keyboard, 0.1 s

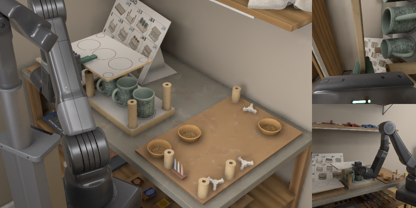R -235 933 1592, 74 2 67, -1 100 -2, 10. Base. Camera 1142, 0 58 81, 100 -1 0

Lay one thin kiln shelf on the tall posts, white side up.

> d18 f4 s13 x10
